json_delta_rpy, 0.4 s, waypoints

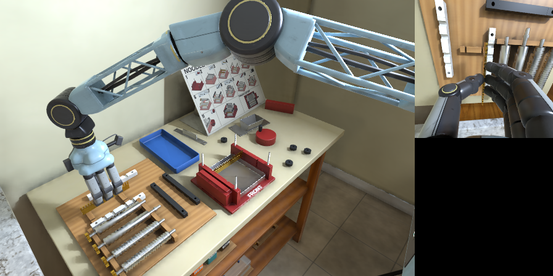R 873 321 93, -11 2 -99, -98 16 11, 0, tips 0 -10 176, 30 10 177, 0 10 178, -30 10 178. Base. Camera 275 586 697, 50 -64 -59, -80 -60 -3

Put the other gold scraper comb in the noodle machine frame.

{"arm": {"position": {"x": -30.0, "y": -38.5, "z": 28.8}, "rotation": {"roll": 0.4, "pitch": 0.2, "yaw": 0.0}, "thumb": {"thumb_x": 0.0, "thumb_y": 19.5, "thumb_z": -10.1}, "index": {"index_x": 0.0, "index_y": -10.7, "index_z": -4.7}, "middle": {"middle_x": 0.0, "middle_y": -10.3, "middle_z": -4.3}, "ring": {"ring_x": 0.0, "ring_y": -10.1, "ring_z": -4.2}}, "base": {"forward": 0.1, "left": 0.0, "turn_left": 0.0}}
